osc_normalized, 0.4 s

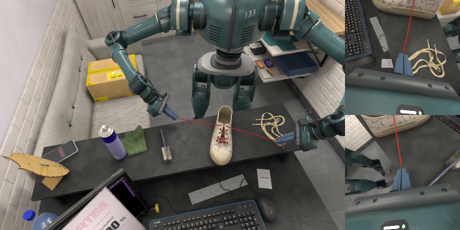R 409 -201 51, 9 65 -75, 99 -13 1, 1. L 467 222 47, -7 -64 -76, -99 11 0, 0. Base. Camera 951 -30 785, -59 -19 -79, -20 98 -9

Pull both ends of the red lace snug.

[0.000, 0.033, 0.005, 0.009, -0.014, 0.006, 1.00, -0.007, -0.033, 0.002, -0.007, 0.009, -0.008, 1.00, 0.000, 0.000, 0.000]
